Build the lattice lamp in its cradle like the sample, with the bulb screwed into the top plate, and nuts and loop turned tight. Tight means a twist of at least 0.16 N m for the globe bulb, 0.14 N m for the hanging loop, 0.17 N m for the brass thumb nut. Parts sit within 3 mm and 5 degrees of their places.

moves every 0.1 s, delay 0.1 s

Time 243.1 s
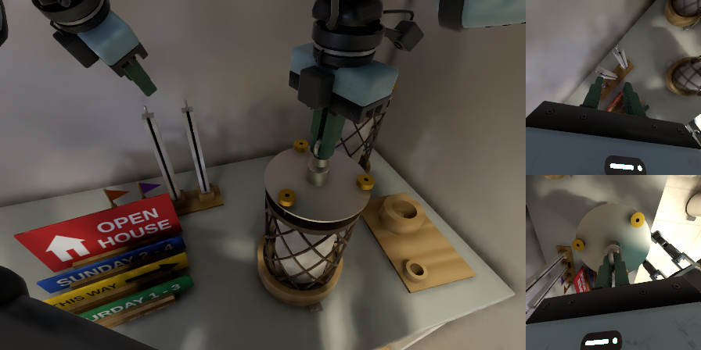C543 R525555326499600501554501416007e577492268 L454543357506587549573530439036e385526305 E518544

hold
R502501499500476500540
R501501499500453500500
R501501500500445501500
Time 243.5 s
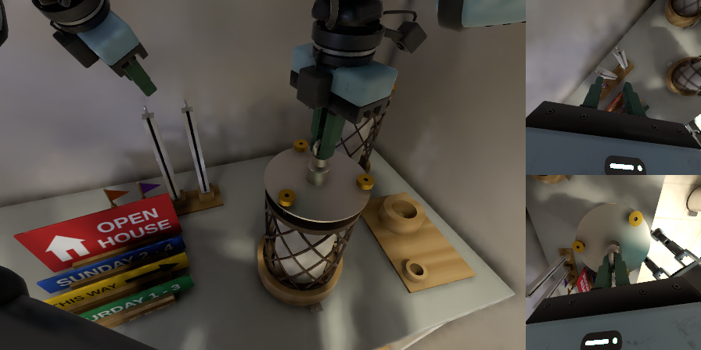C543 R525555326500600501561501421015e577493269 L454543357506587549573530439036e385526305 E518544

R500500501500445500500e507512506
R500500501500444500500
R499500500500444500500
R500500500501445500500
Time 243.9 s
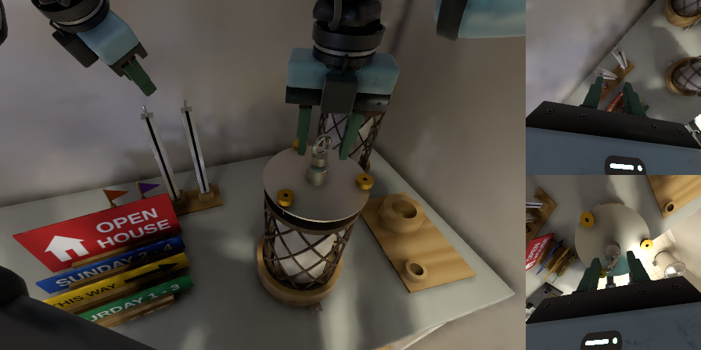C543 R525555326499600500600501492047e581498272 L454543357506587549573530439036e385526305 E518544

R500500500501446500500e505509504
R500500500500445500500
R500500500500444500500
R500501500500445500500
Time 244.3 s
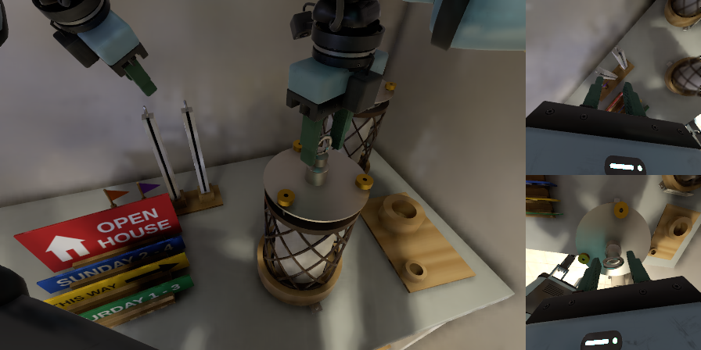C543 R525555326500600501573500569047e583504275 L454543358506587550573530439036e385526305 E518544

R500500500500445500500
R500500500500445500500e502508503
R500500500500447501460
R500499500500456500460
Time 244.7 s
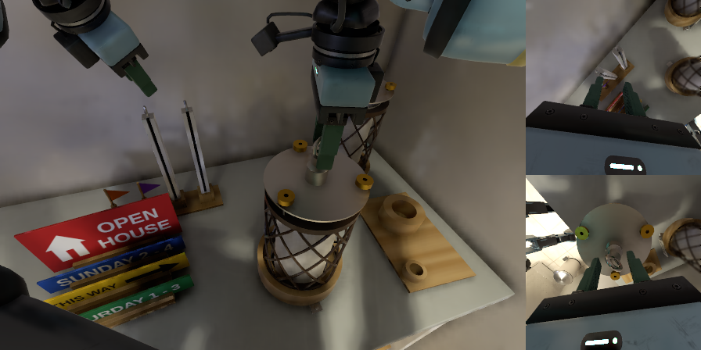C543 R525555326500600500487499599047e585510277 L454543358506587549573530439036e385526305 E518544

R500501500500473500460
R499500500500506500469
R500500500500538500500
R500501499499553500500e498490496
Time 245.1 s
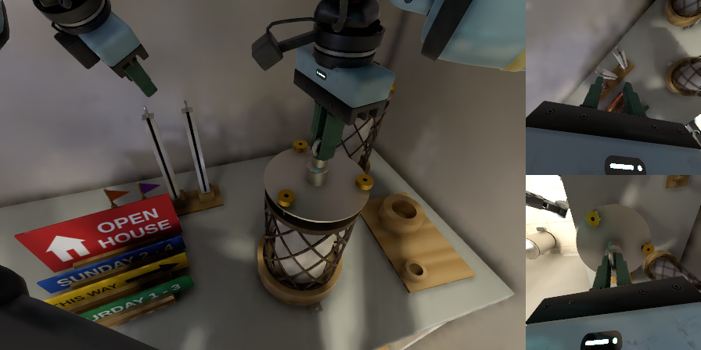C543 R525555326499600501464499593007e585511277 L454543358506587549573530439036e385527305 E518544

R500501499499556500500
R500501499500556500500
R500501499500556500500e497486494
R501501499499556500500
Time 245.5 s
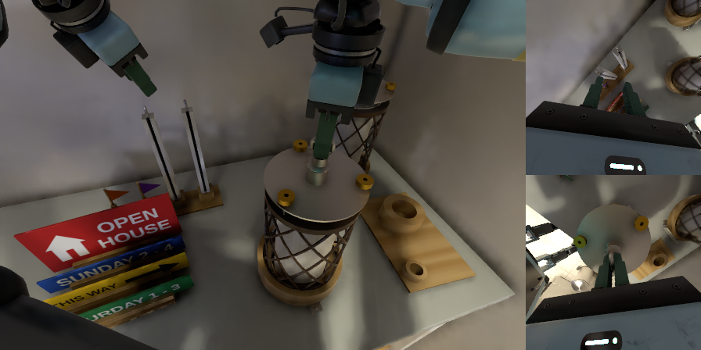C543 R525555326499600501543500590007e584506276 L454543357506587549573530439036e385526305 E518544

R501501499499556500500
R501501499499556500500
R501501499499555500500
R501501499499555500500e493487494
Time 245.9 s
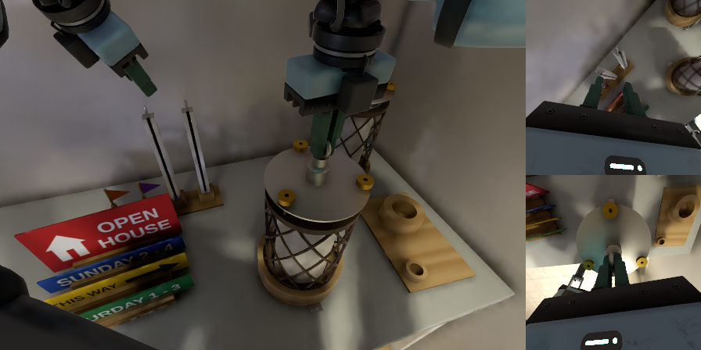C543 R525555326499600501596500528007e582501273 L454543357506587549573530439036e385527305 E518544

R501501499498556500500
R501501499498556500500
R501501499499554500500
R502501499499544500500
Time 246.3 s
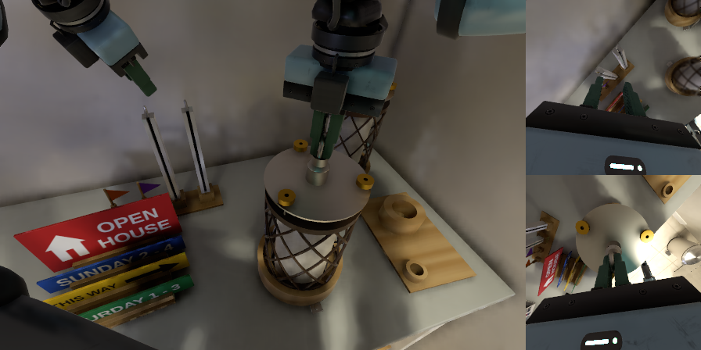C543 R525555326499600501585501448007e579496270 L454543357506587549573530439036e385526305 E518544

R502501499499528500540e495492495
R502501499499494500500
R500501500500462501500
R500500501500448501500
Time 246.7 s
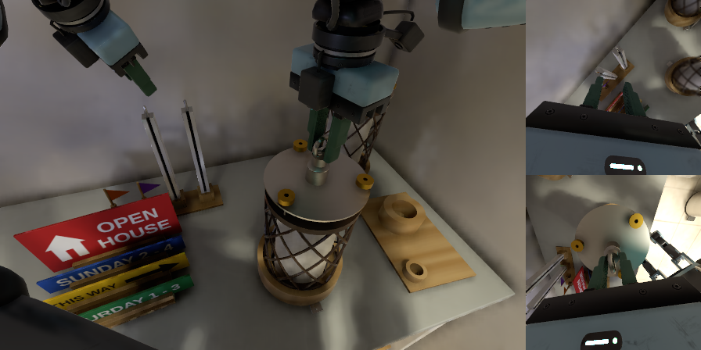C543 R525555326500600500563501422029e577493269 L454543357506587549573530439036e385526305 E518544

R500500500501445500500
R500500500501445500500e506510505
R500500500500445500500
R500499500500444500500
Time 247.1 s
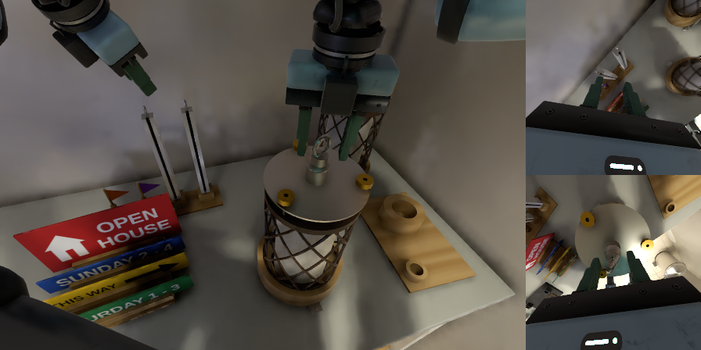C543 R525555326499600501600501492047e581499272 L454543357506587549573530439036e385526305 E518544

R500500500500445500500
R500500500501445500500
R500500500501445501500e505510504
R500500500500445500500
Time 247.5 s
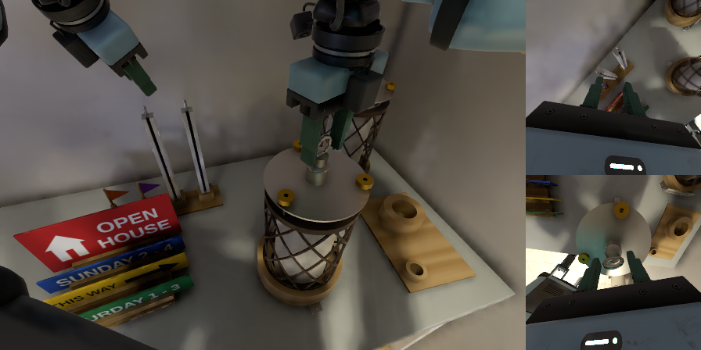C543 R525555326500600501573500569047e583504275 L454543357506587549573530439036e385526305 E518544

R500500500500445500500
R499500500500445500500
R500500500500447500460e500508504
R500500500500457500460
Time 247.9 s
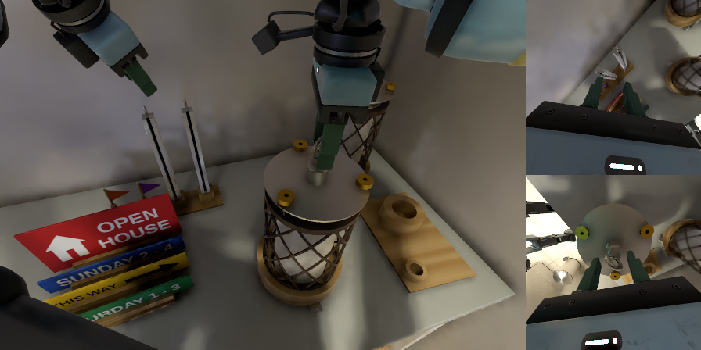C543 R525555326499600500497500600047e584509277 L454543357506587549573530439036e385526305 E518544

R500500500501473500460
R500500500500507500469
R500501500499538500500
R500501499499552500500
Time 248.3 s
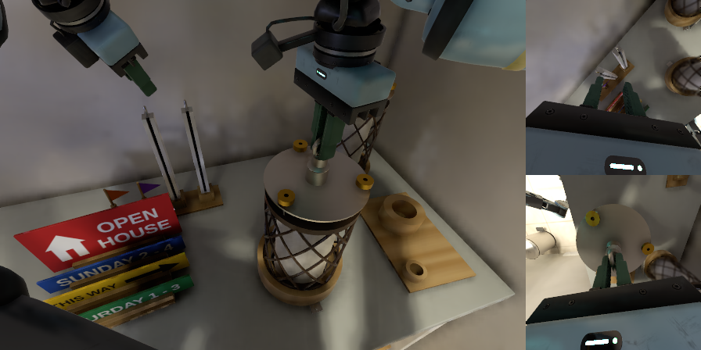C543 R525555326499600501464499593007e585511277 L454543357506587549573530439036e385526305 E518544

R500501498500556500500e498487495
R500501499500556500500
R500501499499556500500
R500501499499556500500
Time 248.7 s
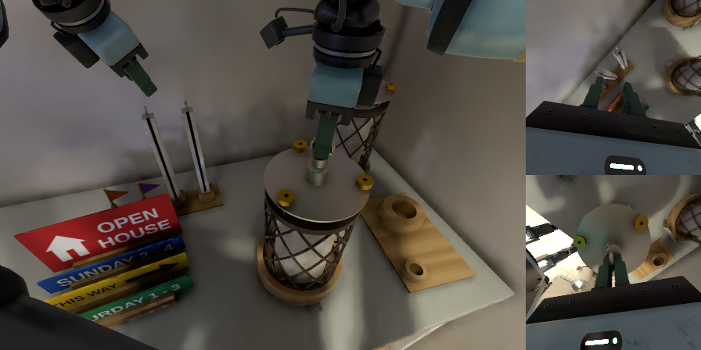C543 R525555326499600501552500585007e584505275 L454543358506587549573530439036e385527305 E518544

R500501499499555500500e496487494
R500501499499555500500
R501501499499556500500
R501501500499555500500
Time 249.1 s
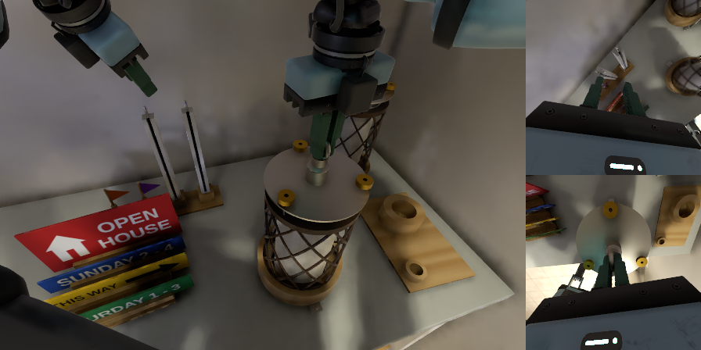C543 R525555326499600501596500528007e582501273 L454543358506587549573530439036e385527305 E518544

R501501500499555500500
R501501499499556500500e491486493
R502501499499554500500
R502501499499544500500
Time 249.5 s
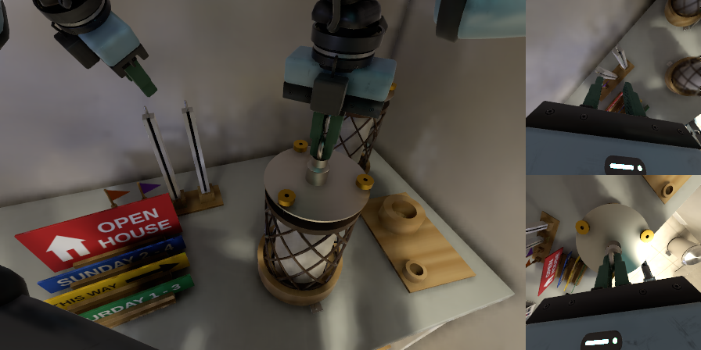C543 R525555326500600501585501448007e579496271 L454543357506587549573530439036e385527305 E518544

R502501499499531500500
R502501499499517500500
hold
hold
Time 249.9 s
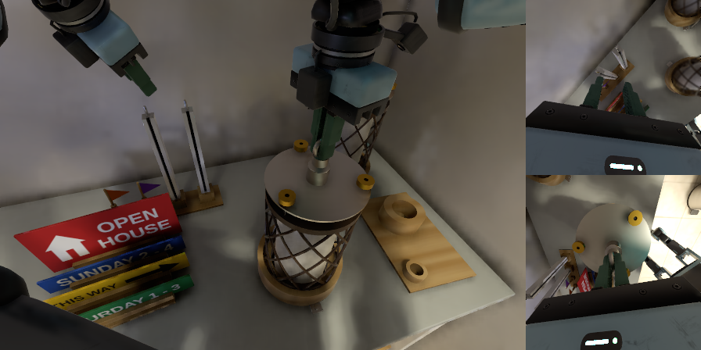C543 R525555326500600501550501414007e577492269 L454543357506587549573530439036e385526305 E518544

R501501499500477500540
R501501499500453500500
R502501500500444501500e510513507
R501500501500444501500
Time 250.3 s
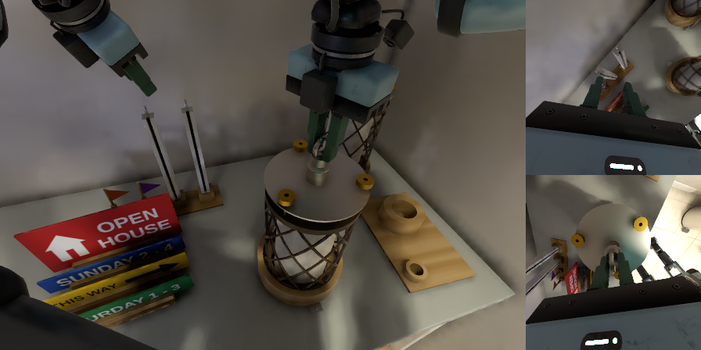C543 R525555326500600501576501435023e579495270 L454543357506587549573530439036e385526305 E518544

R499500500500445500500
R499500500500445500500
R500500500501445500500
R501500500501445500500e504510505
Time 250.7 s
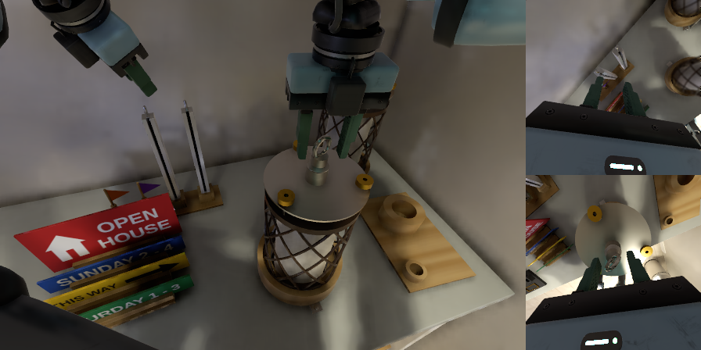C543 R525555326499600500599501513047e582501273 L454543357506587549573530439036e385526305 E518544

R500500500500445500500
R499500501500445500500
R500501500500445500500
R500500500501445500500e503510504
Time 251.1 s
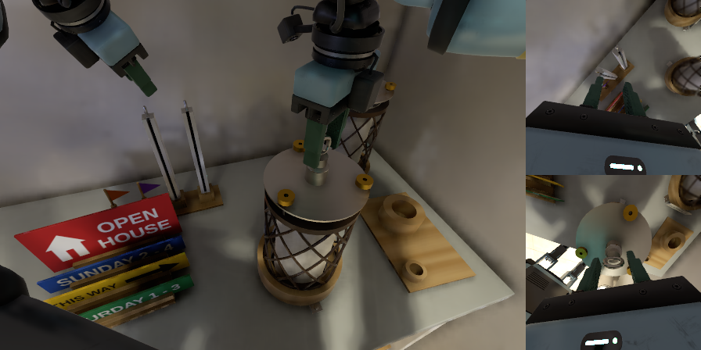C543 R525555326500600500557500582047e583506276 L454543357506587549573530439036e385527305 E518544

R500500500501445501500
R500500500500447500460
R500501500500456500460e500504502
R499500500500472500460
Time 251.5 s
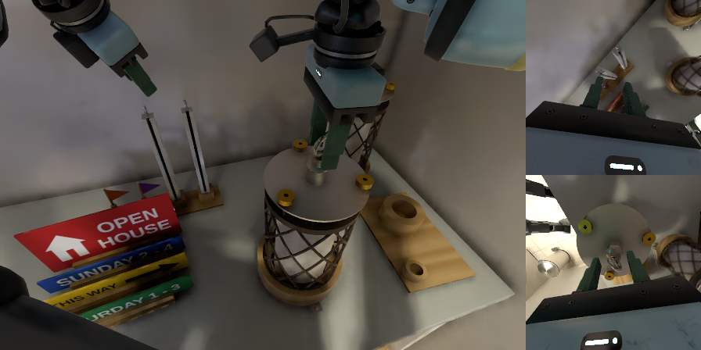C543 R525555326499600501478499597043e585511277 L454543357506587549573530439036e385526305 E518544

R500500500500504500471
R500501500500534500500
R500501499499547500500
R500501499499550500500
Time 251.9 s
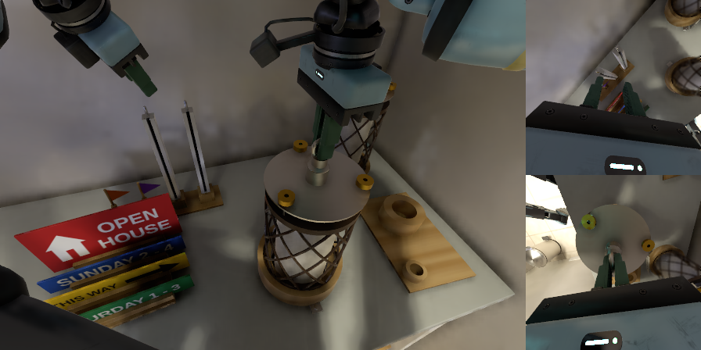C543 R525555326499600501487499599007e584509277 L454543358506587549573530439036e385527305 E518544

R500502499499551500500
R501502499499551500500
R501502499499550500500e497488495
R501502499499550500500
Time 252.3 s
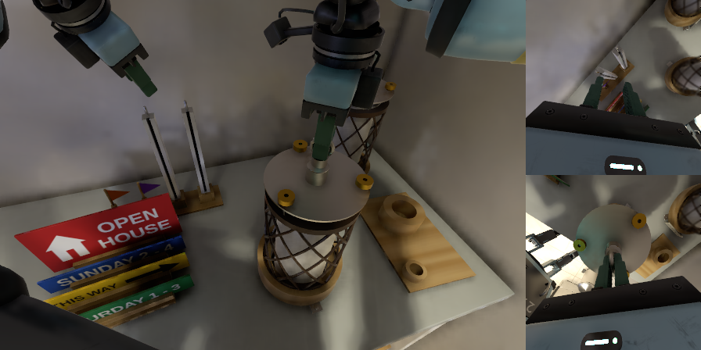C543 R525555326499600501558500581007e584505275 L454543358506587549573530439036e385527305 E518544

R501503499499550500500
R501503499499550500500
R501503499499550500500
R501503499499550500500
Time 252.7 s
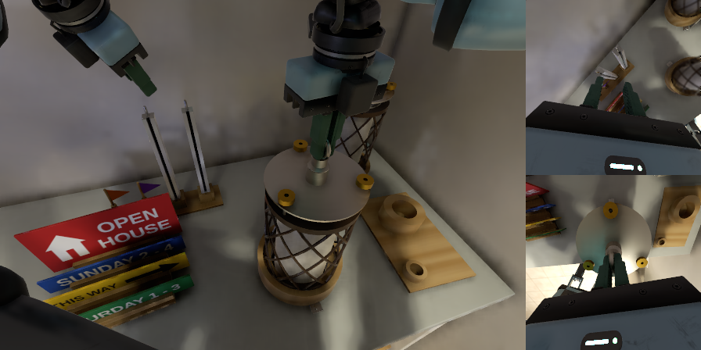C543 R525555326499600501595501530007e582502274 L454543357506587549573530439036e385526305 E518544

R501504499498550500500e494489495
R501504499498550500500e493488494
R501504499499550500500
R502504499499549500500
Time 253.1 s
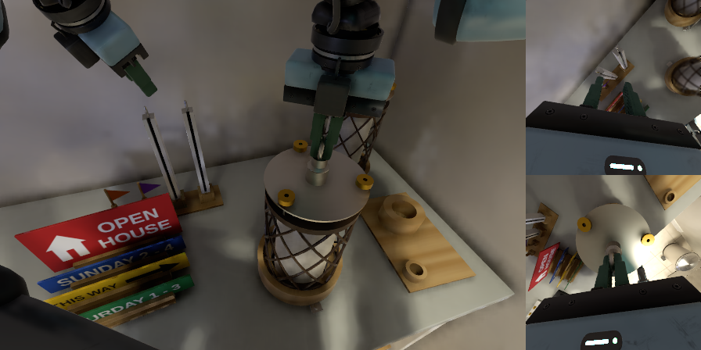C543 R525556327499600501590501457007e580497271 L454543358506587549573530439036e385527305 E518544

R502504499499541500500
R502504499499531500500
R502504499499518500500
hold
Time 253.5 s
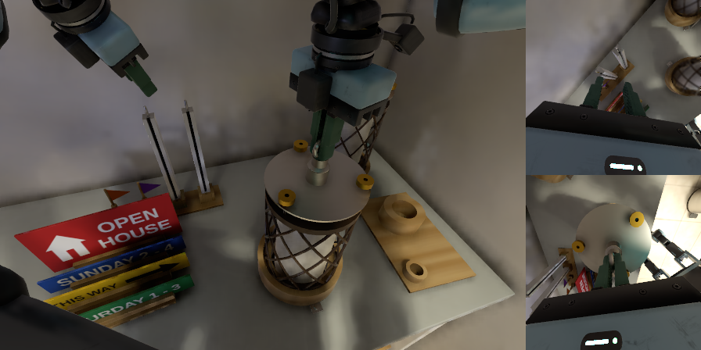C543 R525555326500600501550501414007e577493269 L454543357506587549573530439036e385527305 E518544

hold
R502505499499522501500
R502505499499539501500
R502504499499528500500
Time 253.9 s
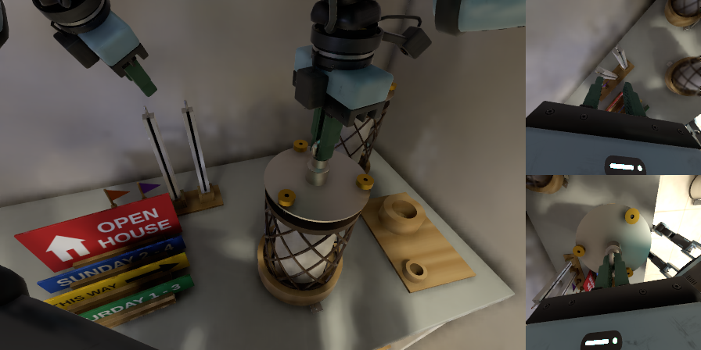C543 R525555326499600501535501406007e576492269 L454543357506587549573530439036e385527305 E518544

R502504498499511500500
hold
hold
R502504499499509500500
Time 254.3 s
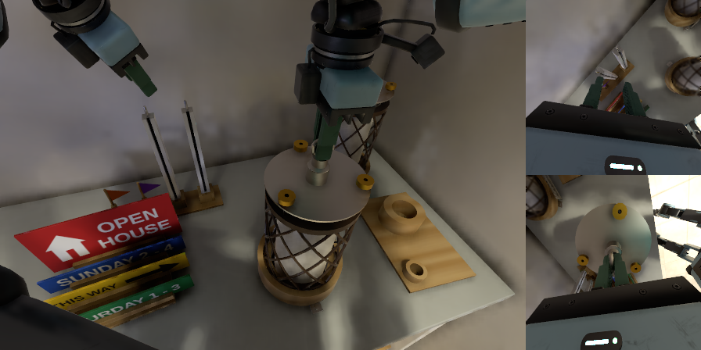C543 R525555326499600501512501401007e575490268 L454543357506587549573530439036e385527305 E518544

R502504499499516500500
R501504498499513500500
hold
R502504498500503500500
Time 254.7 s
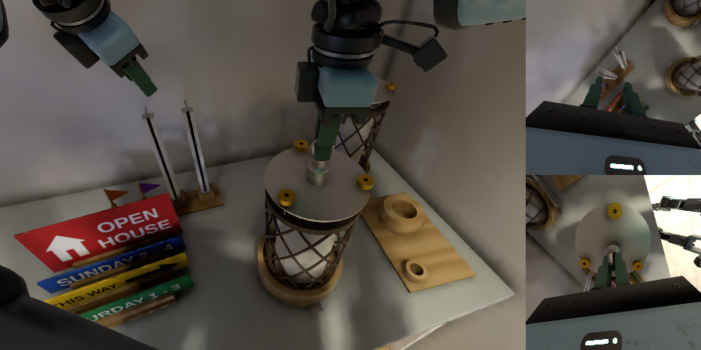C543 R525555327499600501499501400009e574490267 L454543357506587549573530439036e385527305 E518544

hold
hold
R501505498500502500539
hold
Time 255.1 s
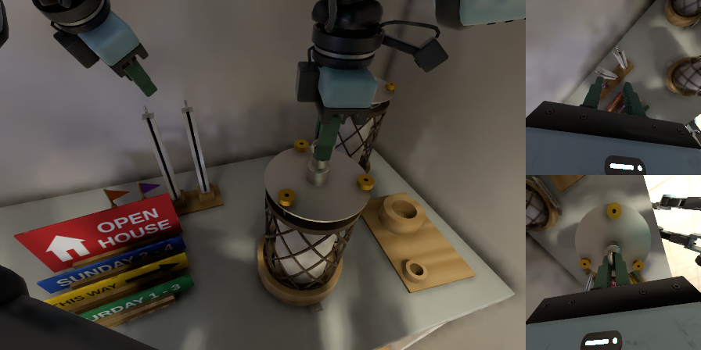C543 R525555326499600501499501400009e574490267 L454543357506587549573530439036e385527305 E518544

hold
R501503501
hold
R500499501500501500500
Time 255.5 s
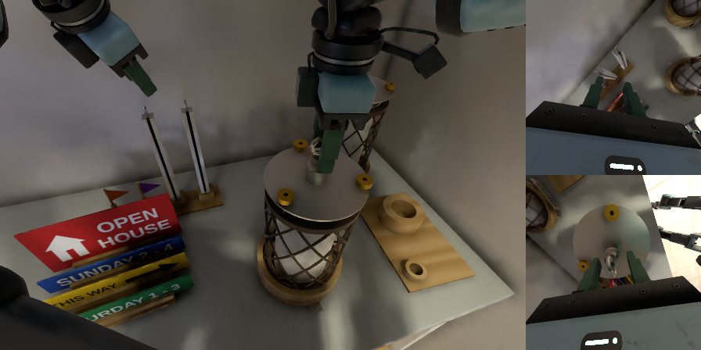C543 R525557326499600501497501400048e574490267 L454543357506587549573530439036e385526305 E518544

R500498500
R500493500
R500486500
R500477500
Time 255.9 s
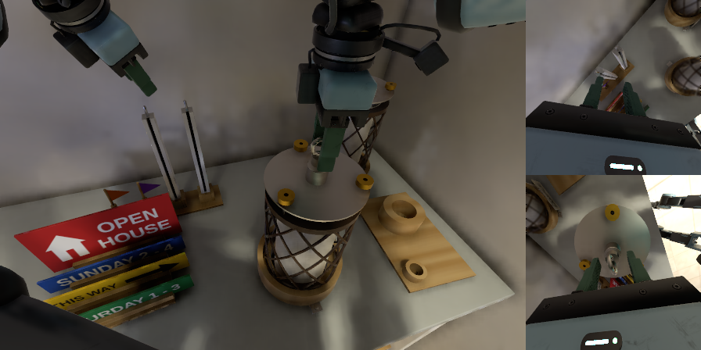C543 R525555326499600501496501400048e574489267 L454543357506587549573530439036e385526305 E518544

R501471500e501498498
R508474503502500500500e508501499
R517481507504500499500e513500497
R530485515507499499500e517497493
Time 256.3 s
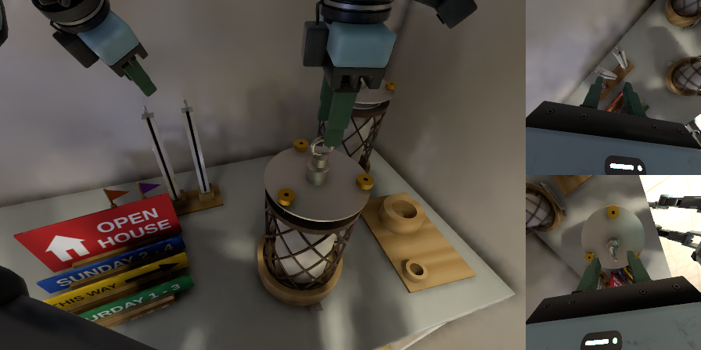C543 R526544326499600502497502400048e576488266 L454543357506587549573530439036e385526305 E518544

R540489523510499499500e524502494
R543493532512499498500e525510499
R541496539512500498500
R536499543512500498500
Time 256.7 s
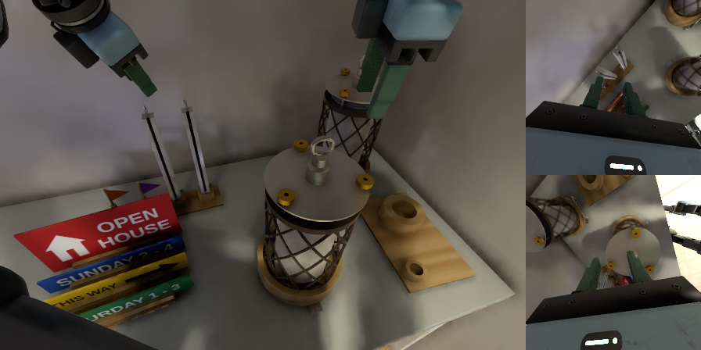C543 R542539336501599516498516401048e585490264 L454543357506587549573530439036e385526305 E518544

R533501546512500498500
R533504545511500498500
R535506543511501499500
R538508540511501499500
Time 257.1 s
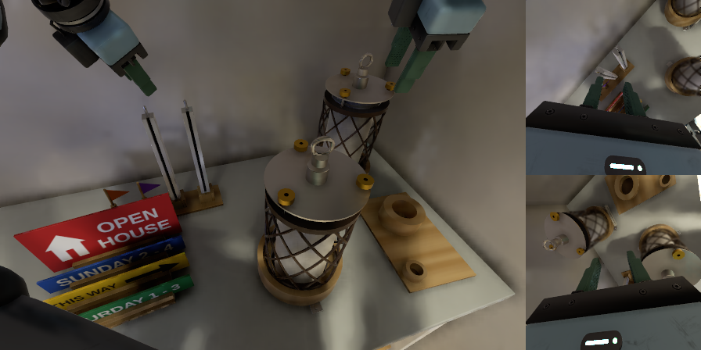C543 R558539355504595532498532405048e587496268 L454543357506587549573530439036e385526305 E518544

R541509536510501498500
R541508531509500498500
R538506527508500499500
R528504520
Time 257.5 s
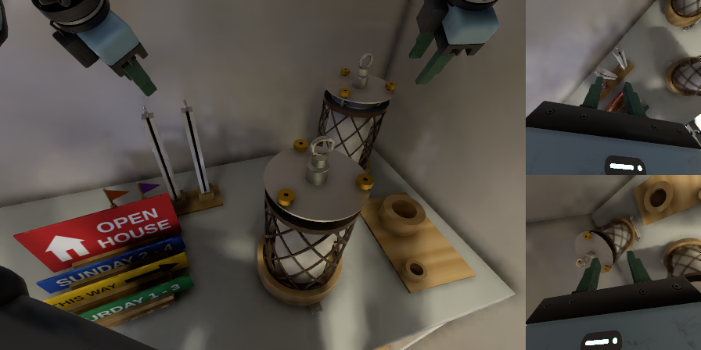C543 R576542371507589546498546411048e590504271 L454543357506587549573530439036e385526305 E518544

R516502512
R506500506
hold
R500500500501500500500
